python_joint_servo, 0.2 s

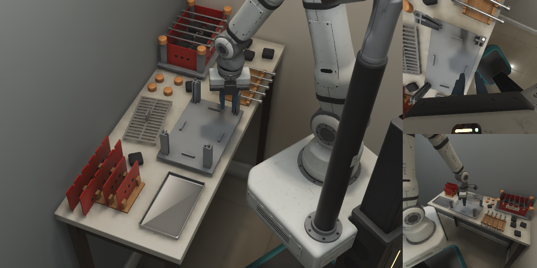R joints -15 14 138 -1 28 49, 388 86 140, 0 -1 -100, -55 -84 1, 22. Torso joints 545. Base. Camera -520 819 1271, 56 -39 -73, -57 -82 0
arm.servo_j([-0.260, 0.247, 2.412, -0.013, 0.484, 0.849])
arm.gripper.move(0.022)
torso.move(0.545)
base.move(0.000, 0.000, 0.000)

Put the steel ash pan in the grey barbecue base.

arm.servo_j([-0.406, 0.302, 2.393, -0.003, 0.442, 1.057])
